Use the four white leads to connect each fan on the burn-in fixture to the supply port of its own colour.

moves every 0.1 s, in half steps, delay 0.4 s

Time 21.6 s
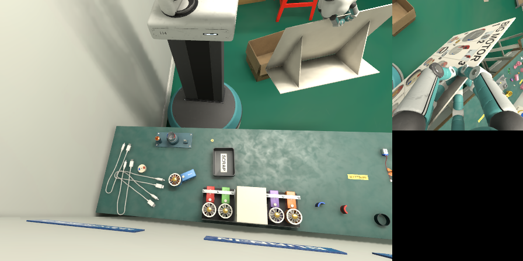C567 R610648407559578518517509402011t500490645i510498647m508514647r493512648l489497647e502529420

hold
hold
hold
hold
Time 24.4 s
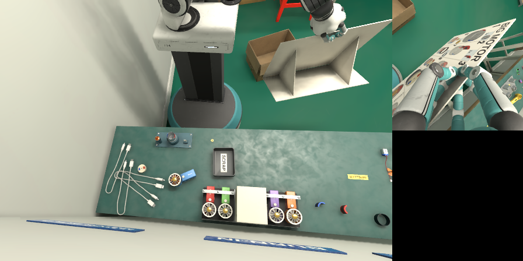C567 R611668407559578518517510402011t500490645i510498647m508514647r493512648l489496647e503548420

R497536501e503542499
R497536501e502542501
R497538501e503542499
R498538499e503542499
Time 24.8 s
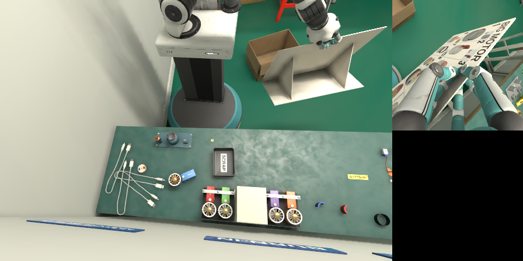C567 R610676407559578518517510402011t500490645i510498647m508514647r493512648l489496647e503554420

R497536501l505504497e501542498
R496538500e503542499
R496536500e501540498
R498538499e503542499
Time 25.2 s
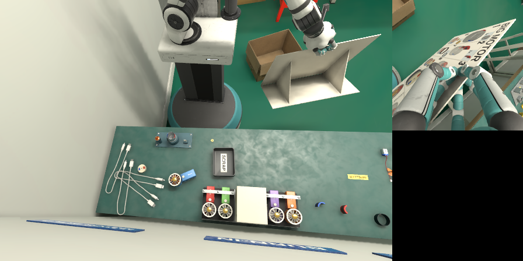C567 R610686407559578518517510402011t500489645i510498647m508514647r493512648l489496647e503566420

R498538499e503544499
R498538499e503544499
R498538499e503542499
R497538501e503542499
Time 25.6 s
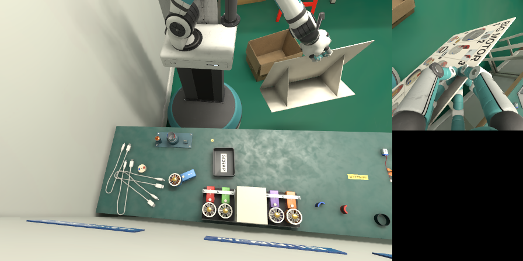C567 R610693407559578518517510402011t500489645i510498647m508514647r493512648l489496647e503572420

R497538501e503542499
R497536501e503542499
R498536499e501540498
R498534499e500540500
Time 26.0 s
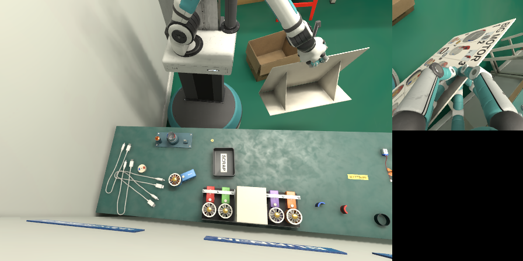C567 R610702407559578518517510402011t500489645i510498647m508514647r493512648l489496647e503581420

R498538499e503542499
R497538501e503542499
R497538501e503542499
R497538501e503542499
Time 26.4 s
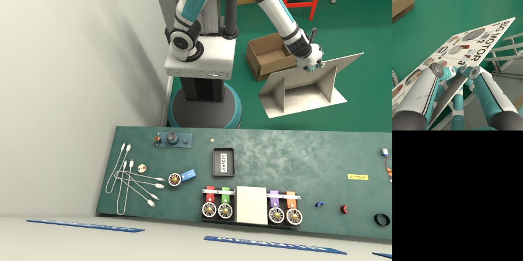C567 R610711407559578518517510402011t500489645i510498647m508514647r493512648l489496647e503590420

R498536499e500542500
R498538499e501544498
R498540499e503544499
R497540501e503544499
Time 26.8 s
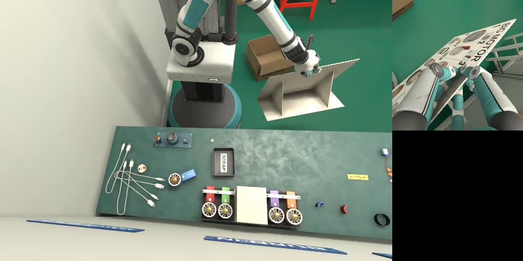C567 R610721407559578518517510402011t500489645i510498647m508514647r493512648l489496647e503601420

R497538501e503542499
R497536501e503540499
R498534499e501540498
R496536499e501542498
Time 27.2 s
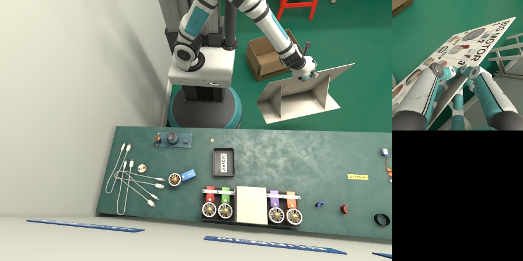C567 R610730407559578518517510402011t500489645i510498647m508514647r493512648l489496647e503610420

R498538499e501542498
R497536501e500542500
R497530501e497540501
R498522499e496534500
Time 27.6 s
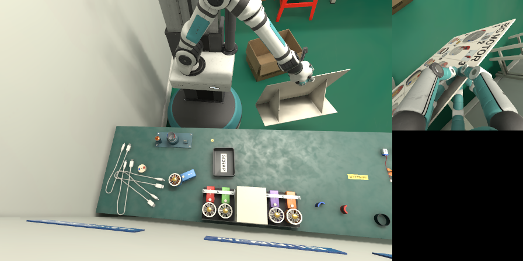C567 R610738407559578518517509402011t500489645i510498647m508514647r493512648l489496647e503617420

R498516499e498526499
R498510499e503516499
R497504501
hold
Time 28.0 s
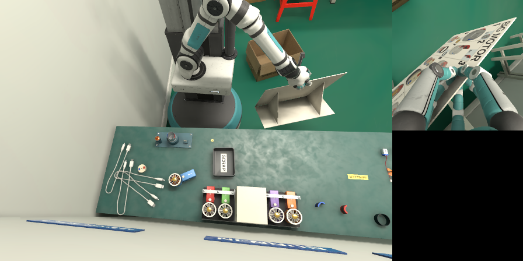C567 R610746407559578518517510402011t500489645i510498647m508514647r493512648l489496647e502627420

hold
hold
hold
hold
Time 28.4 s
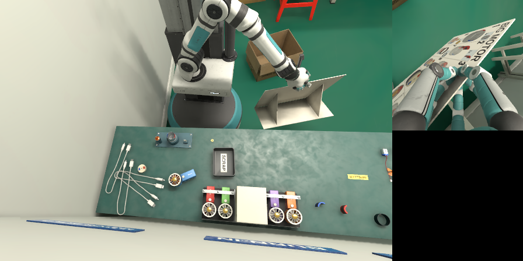C567 R610748407559578518517509402011t500489645i510498647m508514647r493512648l489496647e502629420

R498510499502500501500
R497522501
R499534502504498501500
R499540502506498502500
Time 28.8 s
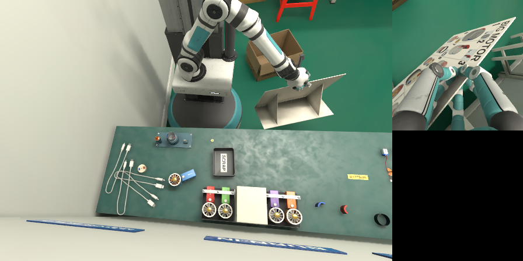C567 R610748407559578518517510402011t500489645i510498647m508514647r493512648l489496647e502629420

R499550502506498502500
R497558501506500502500
R497568501506500502500
R497576503506500502500
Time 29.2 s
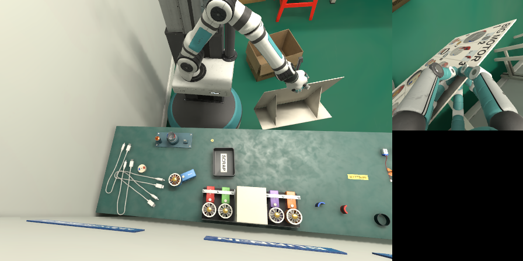C567 R610755408558579521518513402011t500489645i510498647m508514647r493512648l489496647e507632418

R497582503504500500500
R499582504504500500500
R499582504
R497584503
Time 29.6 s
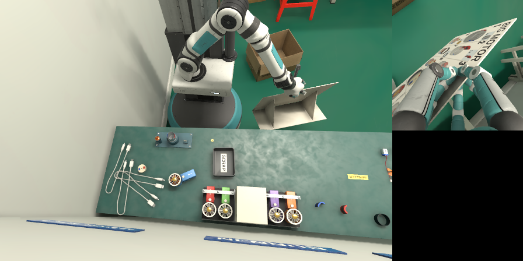C567 R610768408556579524518517403011t500489645i510498647m508513647r493512648l489496647e514637415

R496584505501502498500
R498582506
R498582506498500499500
R499582504496500499500
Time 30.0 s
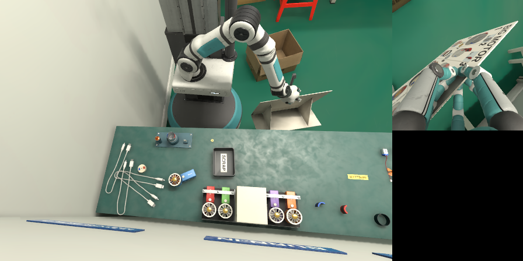C567 R610787409556579526518519404011t500489645i510498647m508513646r493512648l489496647e525647411

R497584503494502498500
R496584505493502497500
R498582506491500496500
R498582506491500496500
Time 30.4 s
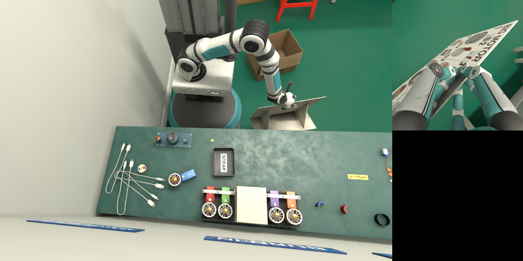C567 R610806410557578525517519403011t500489645i510498647m508513646r493512648l489496647e536661408

R496582505490500498500
R499582504488500497500
R499582502489500496500
R499580497493500497500
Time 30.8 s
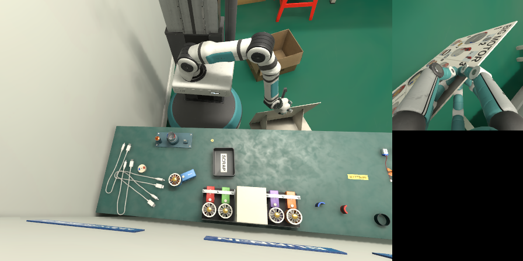C567 R610827411559578520517512402011t500489645i510498647m508513646r493512648l489496647e545680407

R500568483503502499500
R505554467513504499500
R506536457520502499500
R506524453523502501500
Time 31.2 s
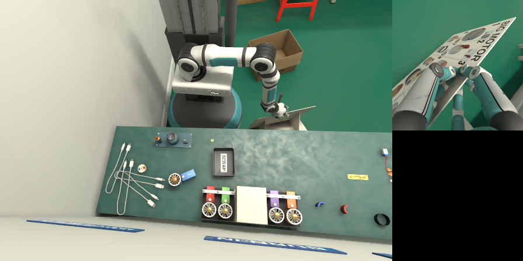C567 R610844411560579515518505402011t500489645i510498647m508514646r493512648l489496647e549693408

R505522457523502503500
R503522460518500503500
R503520467514498503500t500501499
R503518471513498505500
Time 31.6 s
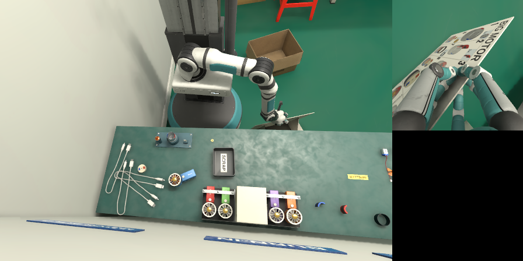C567 R611854404561576522516515403010t500490645i510498647m508513647r494512647l490497646e548706402

R501516477509496506500
R500512483507496505500
R498510488505498504500i496503498l503504498
R499508491
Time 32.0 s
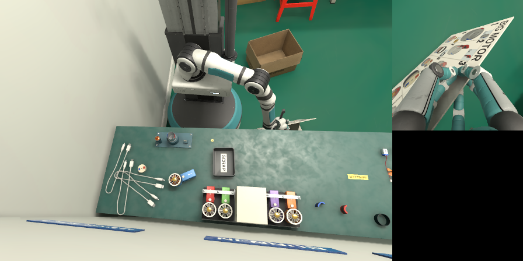C567 R613857395559574532516528405011t500489645i510498647m509514647r495512647l491497646e544714392

R500502496
Rt500501499l503505498
hold
hold
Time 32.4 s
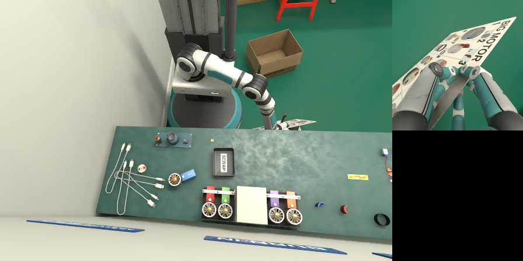C567 R613860391556574537517533407011t500489645i509498647m508514647r494512647l490496646e542720389

Ri496503497l502505498
Rt500501499
Rt500497500i501501499m500498499r500497498l497504500
R499498502t500489501i509499500m504503500r495503499l489501501
Rt500484501i515497500m506506500r492507499l484500501
Rt500487501i515496501m506506500r492508500l484499501
Rt500494500i509496500l487498500
Rt500500501i503498500
R499498502502500501500i500499500r499501500l496499500
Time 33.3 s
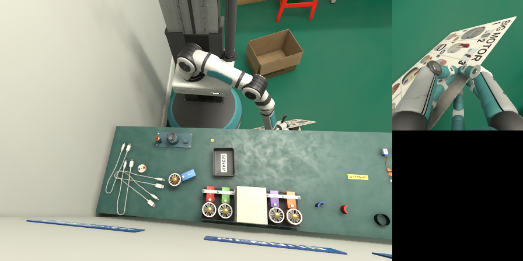C567 R613860391556574536517533407014t500485645i511497646m509514646r493512647l489495646e542720389

Rl499499500
Rt500501500m500499500l502500500
R499496502t500501500l503500500
Rt500501500l504501500
